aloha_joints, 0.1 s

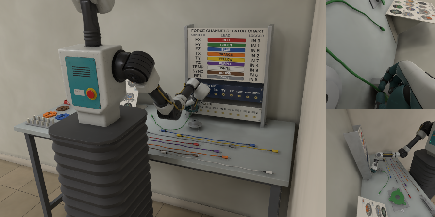R joints 36 3 66 39 -72 -98, 640 -167 55, 52 -5 -85, 10 99 0, 0, tips 17 36 106, 20 54 108, 6 44 65, -10 42 57, -22 41 52. Torso joints 439. Base. Camera -928 -732 736, 84 41 -36, 42 -91 -5
[0.634, 0.059, 1.149, 0.687, -1.251, -1.718, 0.00, 0.017, 0.036, 0.106, 0.020, 0.054, 0.108, 0.006, 0.044, 0.065, -0.010, 0.042, 0.057, -0.022, 0.041, 0.052, 0.439, 0.000, 0.000, 0.000]

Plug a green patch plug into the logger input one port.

[0.642, 0.057, 1.134, 0.687, -1.245, -1.723, 0.11, 0.018, 0.029, 0.108, 0.018, 0.065, 0.108, 0.006, 0.045, 0.072, -0.010, 0.041, 0.063, -0.021, 0.040, 0.059, 0.439, 0.000, 0.000, 0.000]
